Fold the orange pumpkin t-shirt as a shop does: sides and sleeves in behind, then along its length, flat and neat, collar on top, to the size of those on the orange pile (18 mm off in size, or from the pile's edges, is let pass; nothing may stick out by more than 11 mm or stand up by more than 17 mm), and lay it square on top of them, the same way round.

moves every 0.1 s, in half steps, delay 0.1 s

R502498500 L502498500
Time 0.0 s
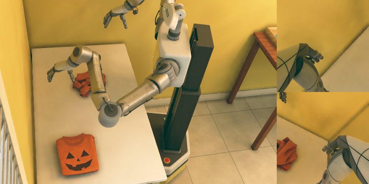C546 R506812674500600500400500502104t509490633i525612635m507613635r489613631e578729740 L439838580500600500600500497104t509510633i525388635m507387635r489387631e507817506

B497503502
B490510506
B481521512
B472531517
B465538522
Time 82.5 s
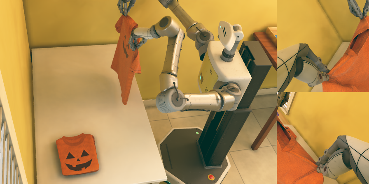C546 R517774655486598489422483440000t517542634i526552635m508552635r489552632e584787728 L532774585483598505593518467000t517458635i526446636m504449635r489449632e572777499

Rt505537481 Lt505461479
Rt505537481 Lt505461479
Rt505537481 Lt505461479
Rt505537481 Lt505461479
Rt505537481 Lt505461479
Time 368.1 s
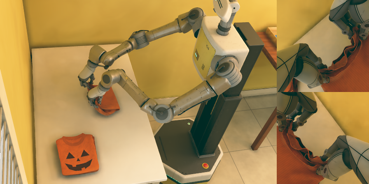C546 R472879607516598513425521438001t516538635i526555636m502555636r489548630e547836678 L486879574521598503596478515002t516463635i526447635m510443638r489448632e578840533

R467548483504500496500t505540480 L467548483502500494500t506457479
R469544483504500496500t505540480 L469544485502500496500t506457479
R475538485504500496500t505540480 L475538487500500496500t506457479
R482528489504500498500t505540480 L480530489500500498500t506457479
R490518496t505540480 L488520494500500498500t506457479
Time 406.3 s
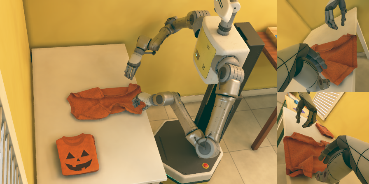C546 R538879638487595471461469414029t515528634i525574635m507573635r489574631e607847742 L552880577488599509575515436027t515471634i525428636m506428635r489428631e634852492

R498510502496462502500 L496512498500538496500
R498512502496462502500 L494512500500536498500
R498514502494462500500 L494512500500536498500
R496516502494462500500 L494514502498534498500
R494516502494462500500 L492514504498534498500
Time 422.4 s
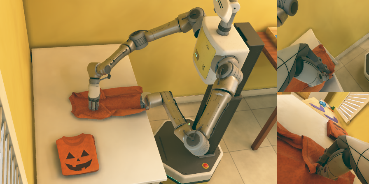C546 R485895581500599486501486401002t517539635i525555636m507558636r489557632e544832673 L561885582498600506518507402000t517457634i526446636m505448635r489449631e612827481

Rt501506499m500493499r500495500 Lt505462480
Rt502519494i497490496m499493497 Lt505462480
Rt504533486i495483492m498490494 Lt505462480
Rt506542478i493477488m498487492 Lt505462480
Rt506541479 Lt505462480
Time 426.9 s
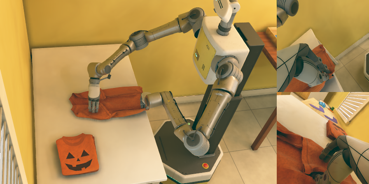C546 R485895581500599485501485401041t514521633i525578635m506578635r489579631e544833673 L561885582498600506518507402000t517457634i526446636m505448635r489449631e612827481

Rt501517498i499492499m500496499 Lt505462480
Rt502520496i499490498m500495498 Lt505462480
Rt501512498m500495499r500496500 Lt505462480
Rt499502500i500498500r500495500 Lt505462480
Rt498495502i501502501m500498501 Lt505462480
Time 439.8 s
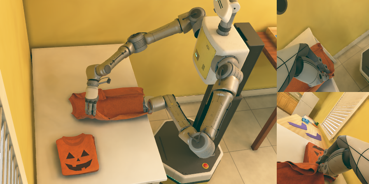C546 R483868549498591459496459409000t517544635i527554636m505550633r489551632e541825656 L565886576499600504518505402000t517457634i526446636m505448635r489449631e617825477

R482484549496496500500t505539479 L497486532494500500500t505462480
R484488551496496500500t505539479 L497486532494500500500t505462480
R484490555498496500500t505539479 L497488532492500500500t505462480
R486492555496496500500t505539479e495492526 L497492532492500498500t505462480
R486496555t505539479 L495494532494500498500t505462480
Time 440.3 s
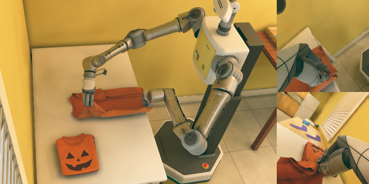C546 R478865562499590457500457410000t517544635i527554636m505550633r489551632e540824664 L564883584500600499518499402000t517457634i526446636m505448635r489449631e610828483

R488500554496496500500t505539479 L497498530494500500500t505462480
R490506552t505539479 L497502528494500500500t505462480
R490514552498496500500t505539479 L497504528494500500500t505462480
R490520552498498500500t505539479 L497508526494500500500t505462480
R492524550496498500500t505539479 L497510524494500500500t505462480
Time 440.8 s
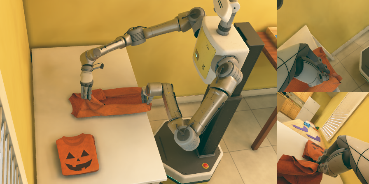C546 R474867576501589454503454411000t517544635i527554636m505550633r489551632e540825672 L563883591501600493518493402000t517457634i526446636m505448635r489449631e602831490

R492524548496496500500t505539479 L497510524494500500500t505462480
R494526544t505539479 L497510522494500500500t505462480
R494530542498498500500t505539479 L497512520496500500500t505462480
R494532540498500500500t505539479 L497512516496500500500t505462480
R496534538t505539479 L499514516496500500500t505462480
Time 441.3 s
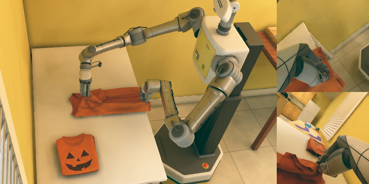C546 R471875587502587451504451413000t517544635i527554636m505550633r489551632e541827675 L561887597502599489518489402000t517457634i526446636m505448635r489449631e597834497

R497536536498500498500t505539479 L499514514496500500500t505462480
R497536532t505539479 L500514512496500500500t505462480
R499528524498500500500t505539479 L500512510t505462480
R501522518t505539479 L502510506498500500500t505462480
R502514512t505539479 L502506504t505462480
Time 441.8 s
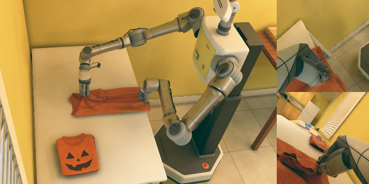C546 R470884595502586450504450414000t517544635i527554636m505550633r489551632e542828673 L560891600502599485518485403000t517457634i526446636m505448635r489449631e595837501

Rt505539479 Lt505462480
Rt505539479 Lt505462480
Rt505539479 Lt505462480
Rt505539479 Lt505462480
Rt505539479 Lt505462480
R506496500t505539479 Lt505462480
R508494500t505539479 Lt505462480
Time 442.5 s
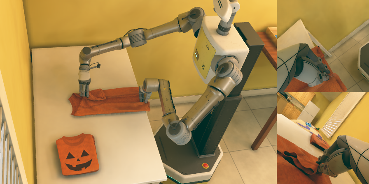C546 R469886596502587450504450414000t517544635i527554636m505550633r489551632e542828671 L560891600502599485518485403000t517457634i526446636m505448635r489449631e595837502

Rt505539479 L504498498t505462480
Rt505539479 Lt505462480
Rt505539479 Lt505462480
Rt505539479 Lt505462480
Rt505539479 Lt505462480
R504500500504500500500t505539479 L500500502498500500500t505462480
R504504500510500500500t505539479 L500502504496500498500t505462480
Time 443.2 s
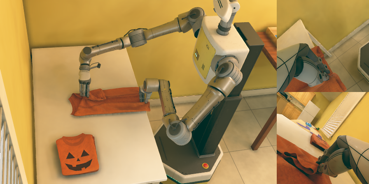C546 R470885596502587450504450414000t517544635i527554636m505550633r489551632e542829672 L561891599502599485518485403000t517457634i526446636m505448635r489449631e595837501

R504506498516500501500t505539479 L500504506494500498500t505462480
R506508498522500501500t505539479 L498506508494500500500t505462480
R506510500522500503500t505539479e492486498 L498506510494500500500t505462480
R504508500520500503500t505539479e490484494 L498504508494500500500t505462480
R502506500516500501500t505539479 L500502506494500500500t505462480
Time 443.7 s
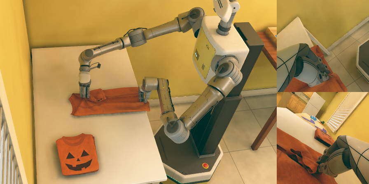C546 R470889596502593463504463407000t517544635i527554636m505550633r489551632e541827673 L560893601504598481518480404000t517457634i526446636m505448635r489449631e592837505

R504504498512500500500t505539479 L500502504t505462480
Rt505539479 L502500502498500500500t505462480
Rt505539479 Lt505462480
Rt505539479 Lt505462480
Rt505539479 Lt505462480
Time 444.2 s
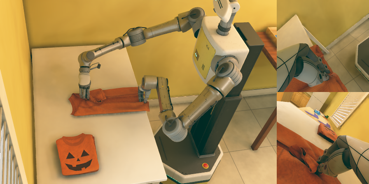C546 R470890596501596472504472404000t517544635i527554636m505550633r489551632e540826672 L560893602504597478518477404000t517457634i526446636m505448635r489449631e590837507

Rt505539480 Lt505463480
R504498500502500500500t503530485i494484492m501498498r500505500 Lt503471486i495516492m501505496r500496501
R504496502t500506495i498504500m502512501r500511500 Lt500494496i499497499m501490500r500484501
Rt497484500i499517501m501519502r500522500 L502498502t497515500i499482500m501477502r500479501
R504496504502500500500t496479500i498520499m501523502r500521500 Lt497520500i500480500m500482500r500480499
R506498504t496477501i498518498m500518501 L500498504t496521501i499480499m500485499
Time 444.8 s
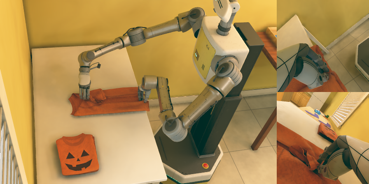C546 R470890597501596472504472404009t517539633i526564636m506564635r489567632e540826672 L560893602504597478518477404011t517462633i525436635m506432636r489431632e590837507

R504496504502502500500t498490500i499509499m500509500 Lt498509500i499491500m500494499
R504496504502502500500t500498500i500502500r500502500 Lt500502500m500497500r500498500
R504496504502500500500 L502498502i500501500
R504496504502500500500 L502496504i500501500
R504496504502500500500
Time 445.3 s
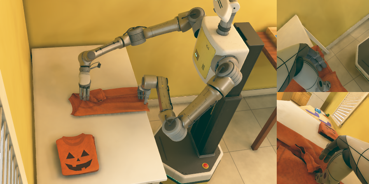C546 R470890598501597474504474403036t514525634i525576635m507577635r489577632e540826673 L559893603504597478518477404036t514476634i525423635m506423635r489423631e590837507

hold
R504496502502500500500 L502498502
R504496502
L500498502
hold
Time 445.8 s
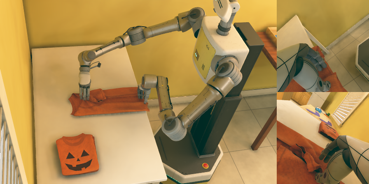C546 R470890598501597476504476403036t514525634i525576635m507577635r489577632e540825674 L559893603504597478518477404036t514475634i525423635m506423635r489423631e589837508

R504496502
hold
hold
R504488504500502502500 L504492506506498500500
R504476508500504502500 L504484510510496500500
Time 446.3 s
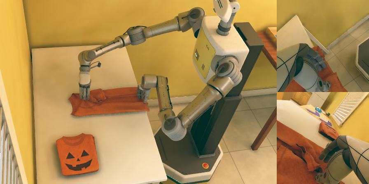C546 R470889599501597476504476403036t514525634i525576635m507577635r489577632e540825674 L559893603504597478518478404036t514475634i525423635m506423635r489423631e589837508

R506466508500506500500 L504474510514492503500
R508462504500508500500 L506466506520486505500
R508464492498510502500 L510460500522480507500
R509468480496510502500 L512458494522474509500
R511476470496510500500 L514460489522474509500
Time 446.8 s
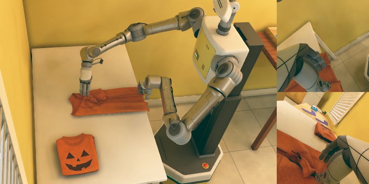C546 R471881599498597475497475403036t514525634i525576635m507577635r489577632e541826683 L560885606502600494530494405036t514475634i525423635m506423635r489423631e595840504

R511482466496508500500 L515464485520478507500
R509486468496508500500 L513470484514482505500
R509490474 L510478488510488504500
R507496486 L508488494506492502500
L504494498
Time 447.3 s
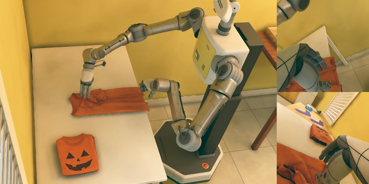C546 R473878591497596473491473404036t514525634i525576635m507577635r489577632e542827683 L563877603496600508545509411036t514475634i525423635m506423635r489423631e609846498

R502498500 L502498500
hold
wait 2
R502498500
R500500500
hold
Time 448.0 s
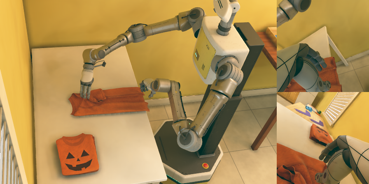C546 R472878591497596473491473404036t514525634i525576635m507577635r489577632e542827683 L563876603496600508546509412036t514475634i525423635m506423635r489423631e610846497

hold
hold
R508498494502502500500t501504500i500497500m500497500r500496500
R515498487t501505500i500496500m500496500r500494500
R519500479504500500500t501505500i500496500m500496500e496494490
R523502473506500500500t501504500i500496500m500496500r500494500
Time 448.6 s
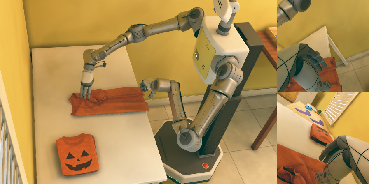C546 R473878589497596474490474404030t515528634i525574635m507575635r489574632e542827682 L563876603496600508546509412036t514475634i525423635m506423635r489423631e610846497

R525504473506500500500t501504500i500496500m500496500r500494500
R525506475506500500500i500496500m500496500r500494500
R521508479506500500500t501503500i500495500m500495500r500494500
R521510481506500500500t501503500i500496500m500496500r500494500
R519510487506500498500t501504500i500495500m500495500r500494500
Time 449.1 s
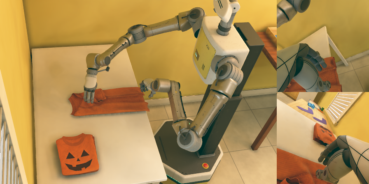C546 R479880583497598479490479403019t516533634i525568635m506568635r489565632e541827680 L563876603496600508546509412036t514475634i525423635m506423635r489423631e610846497

R518512491506500498500t501504500i500495500m500495500r500494500
R518516495508500500500t501504500i500495500m500495500r500495500
R518520497510500500500t501504500i500495500m500495500
R516524497510500498500t501504500i500495500m500495500
R516526497510500498500t501504500i500495500m500495500
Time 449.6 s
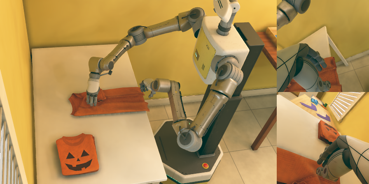C546 R483885581498599486490486401005t517539634i525560636m506561635r489556632e542828678 L563876603496600508546509412036t514475634i525423635m506423635r489423631e610846497

R514526503510500500500t501504500i500496500m500496500
R512524508508500500500t501504501m500497500
R507516516
R505510524t501508497i499493498m500497499r500496500
R505504530t503523490i496484494m499492497
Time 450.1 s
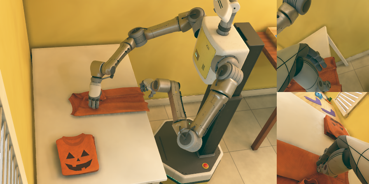C546 R486891582499600493490493401000t517544635i525556636m506555635r489556632e543829677 L563876603496600508546509412036t514475634i525423635m506423635r489423631e610846497

R505500532t504535481i494477489m499488494
R505498532t505535480i494477488m499489494
R505498532t504535481i495476488
R505496532t504532482
R505492530t504531483i492477489
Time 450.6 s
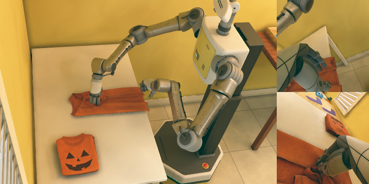C546 R487892590499600493490493401000t519550632i527555636m505546631r489552632e544830684 L563876603496600508546509412036t514475634i525423635m506423635r489423631e610846497

R505490530t504530483
R505488528t503530483
R505490528t503530483
R505492524t503530483
R503494520t503530483
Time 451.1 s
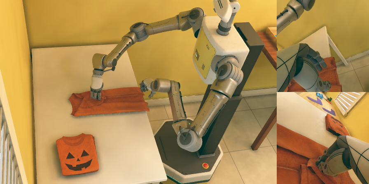C546 R487890598499600493490493401000t519551632i527556636m505545630r489552632e545830692 L563876603496600508546509412036t514475634i525423635m506423635r489423631e610846497

R504496512t503530483
Rt503530483
R502498502t503530483
Rt503530483
Rt503530483
Rt503530482
R502500500t503530482
R502502500t503530483
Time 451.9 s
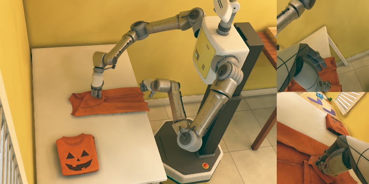C546 R488890601499600493490493401000t519551632i527556636m505545630r489552632e546830694 L563876603496600508546509412036t514475634i525423635m506423635r489423631e610846497

R502504500t503530483
Rt503530483
R502500500t503530482
R502500500t503530482
Rt503530482
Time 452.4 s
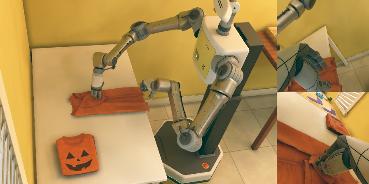C546 R487891601499600493490493401000t519551632i527556636m505544630r489552632e546830694 L563876603496600508546509412036t514475634i525423635m506423635r489423631e610846497

R504500500t503530483
R504502500t503530483
Rt503530483m500498499
R502500500t503530482
R502500500t503530482
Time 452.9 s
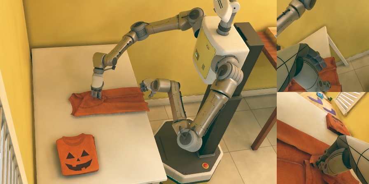C546 R488892601499600493490493401000t519551632i527556636m505544630r489552632e546830694 L563876603496600508546509412036t514475634i525423635m506423635r489423631e610846497

Rt503530483m501499500
Rt503530483
Rt503530483
Rt504530483i491475488m500498499
Rt504531483
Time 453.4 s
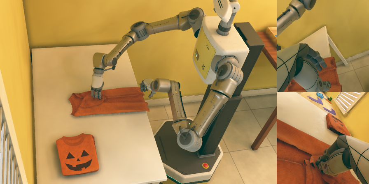C546 R488892601499600493490493401000t519551632i527556636m506544631r489552632e546831694 L563876603496600508546509412036t514475634i525423635m506423635r489423631e610846497

R502488502t504531482
R502476504t504531482
R504462508498502500500t504531482
R507452514498506500500t504531482
R513450521494512500500t504531482
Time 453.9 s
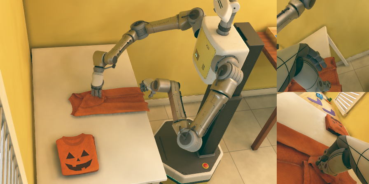C546 R488888601499600493489493401000t519551633i527556636m506543630r489552632e546829696 L563877603496600508546509412036t514475634i525423635m506423635r489423631e610846497

R519452527492518502500t504531482
R527460533490520502500t504531482
R531466533490518502500t499495502i498499499m500511505r500504500
R529474529492514502500
R523482523494512500500
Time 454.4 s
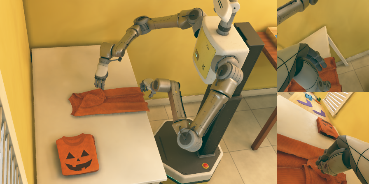C546 R493876608496599486475486404000t519551633i527557637m506544630r489552632e551829710 L563876603496600508546509412036t514475634i525423635m506423635r489423631e610846497

R515490515t500502499i498493498m500507503r500501500
Rt501504498m500504502
R502500500500500500500t500500499i498494498m500505502
Rt499497501i499496499m500506503
Rt500498500
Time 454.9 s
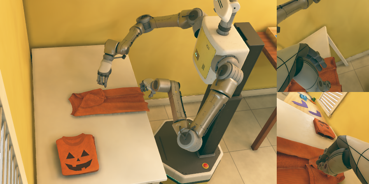C546 R496874611495599484470483406000t519550633i526558637m506549632r489555632e555830715 L563877603496600508546509412036t514475634i525423635m506423635r489423631e610846497

Rm500505503
Rt500498500m500505503
Rt500499500
Rt500500499i499496498
Rm500504502
R506496500i499498499m500505502 Lt500502500i500498500m500498500r500497500
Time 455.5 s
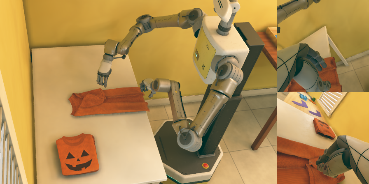C546 R496874611495599484470483406000t518548633i526557637m506550633r489555632e555830715 L563876603496600508546509412036t514475634i525423635m506423635r489423631e610846497

R518494507496506502500t498490502i500507501m500511503r500510501 L506496492504494502500t499506500i500494500m500494500r500494500
R533492515494512502500t495472503i502523503m500531505r500524502 L509492484508486504500t499509500i500491500m500491500r500491500
R557492522490520502500t494466502i501533501m500539502r500534500 L515490477512476506500t498510500i500489500m500489500r500490500
R573490527486524501500t495469499i501530499m500529499r500525499 L519490471516470507500t498511500i500489500m500489500r500489500
R579494529484526501500i498517497m500514497 L519494471518466507500i500492500m500492500r500492500
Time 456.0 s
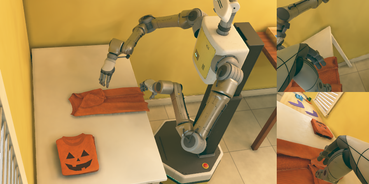C546 R502873614493598480463479410038t514525635i528578639m506579639r489578633e562835720 L564875600493599513554515417053t513484634i525414635m506414635r489414631e618849496

R579494527484528501500i498507498m501504498r500507499 L519496473516466507500t499505500r500495500
R577498525484528501500t500498500 L517498479516466509500
R577500523482528501500 L517500485518466509500
R579500521482526503500i499499500 L518502491518466511500
R581502517484524507500 L518502495515468515500
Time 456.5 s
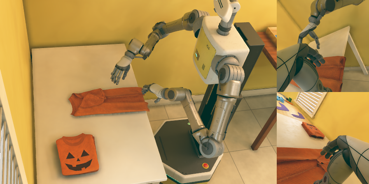C546 R521872621485594468442465426071t512507634i526595636m506594636r489594631e589852728 L568874594481595525575530441069t512492634i525407635m506406635r489406631e645860499

R583506517484524511500 L522506501513470519500
R585510515481522513500 L522512503513470523500
R585512515481522513500 L524516503513470523500
R580514513483520513500 L524518503513472521500
R552510508490514510500 L516512503507482514500
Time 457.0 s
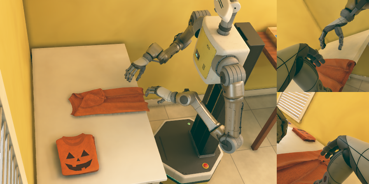C546 R542873625469585458433449446070t512508634i525594636m507594636r489594631e630867723 L572876594459586529581549468069t512492634i525406635m506406635r489406631e678870519

hold
hold
L496502500
hold
hold
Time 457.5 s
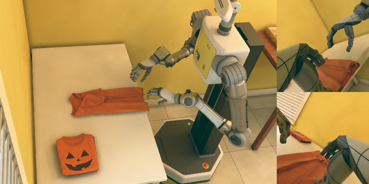C546 R548874626463582456432444453070t512508634i525594636m507594636r489594631e645868718 L573877594452583528580555476069t512492634i525406635m506406635r489406631e689870529

Le489498482
Le468492451
Le451488428
Le439482419
Le431478419
